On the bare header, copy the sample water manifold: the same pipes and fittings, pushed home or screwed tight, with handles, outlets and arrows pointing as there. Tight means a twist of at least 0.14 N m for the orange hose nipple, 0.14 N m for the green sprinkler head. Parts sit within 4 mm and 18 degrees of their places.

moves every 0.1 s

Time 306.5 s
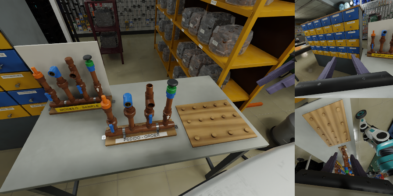C545 R606582342435576497477476406053e627529273 L350596258441520578580500560062e437603151 E476545

R528480513498519500500e496481500
R526478515499517500500e495484503
R524477516500516500500e494483505
R521477517501515499500e494483505
R518477518501513499500e492486507
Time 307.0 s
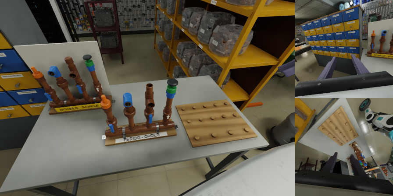C545 R620569351437576517448475418053e624519275 L350596258441520578580500560062e437603151 E476545

R515477517502512499500e493486508
R513478517502510499500e492488507
R510478517502509499500e492490508
R507481516502508499500e493491508
R505483515503506499500e494492507
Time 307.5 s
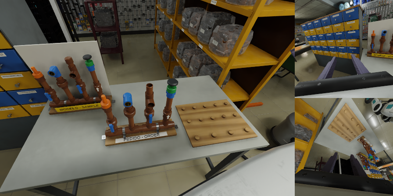C545 R626557360443576531433478429053e620513280 L350596258441520578580500560062e437603151 E476545

R504485513503505499500
R503487511502504499500
R502489509501504500500
R501493507501503500500
R501495505
